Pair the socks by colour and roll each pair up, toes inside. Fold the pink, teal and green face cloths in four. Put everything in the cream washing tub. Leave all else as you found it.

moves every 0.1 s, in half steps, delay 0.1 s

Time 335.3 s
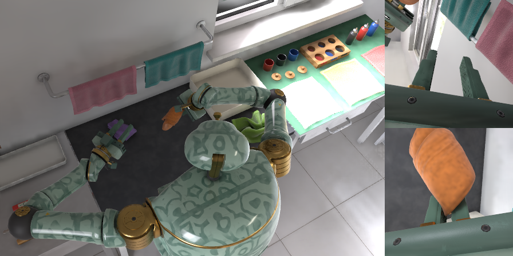C556 R502803475458586528441450564008e594776474 L453785450551486585416510553035e395763345

R511522506500502500500 L485488499482490470500e499496487
R511520506 L487488499482490470500
R510522505500502500500 L487488499482490470500
R511520506 L487488499483490472500
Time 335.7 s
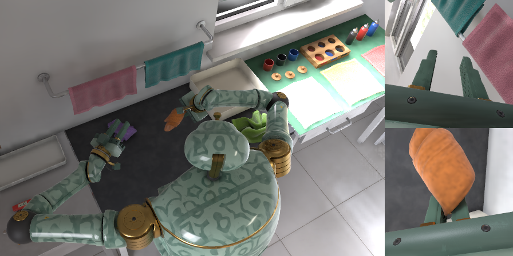C556 R504807477458586528442450564008e597779473 L450783450542488590417535544035e395763342

R513522506 L485490499483490472500
R511520506500502500500 L485488499482490470500
R511520506 L487490499482490470500
R511520506500502500500 L487488499482490470500
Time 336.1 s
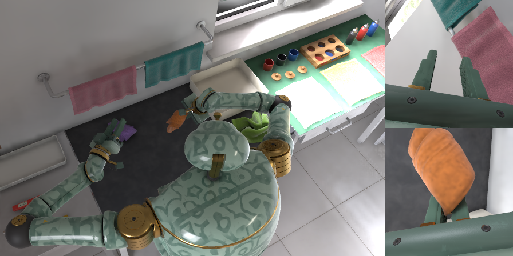C556 R507812478458586528442451565008e600782471 L447781450533491594424557532035e395763339

R511522506 L485488499482488470500
R511522506502502499500 L485490499482488470500
R511522506 L487492499482490470500
R510522505500502500500 L487490499482490470500
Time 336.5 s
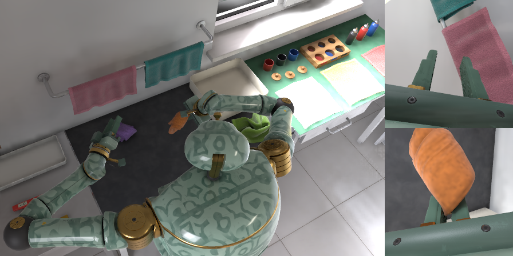C556 R509817480459586529443450565008e603784469 L444779450525497597437575518035e395761337

R511520506 L487490499482490470500
R511520506500502500500 L487490499482490470500
R511520506 L487492499482490470500
R511522506500502500500 L486490497480490471500
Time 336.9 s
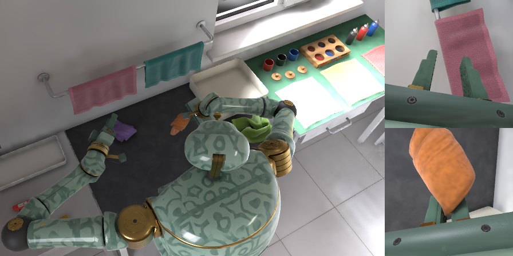C556 R511821481459586530444450566008e605785468 L441777450518505598454589504035e395758335

R511520506 L486490497480490471500
R511520506500502500500 L487490499482490470500
R511522506 L487492499482490470500e501472497
R511522506500502500500 L486492497483490472500
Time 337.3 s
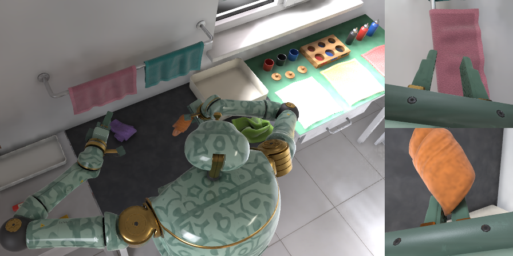C556 R513826482459586530445450567008e608787466 L438775449514515598475596489035e395753334

R510520505 L484488498482486475500
R508522505 L481486501483484477500
R505522507 L479482506485480482500
R502524506 L477478507486474486500
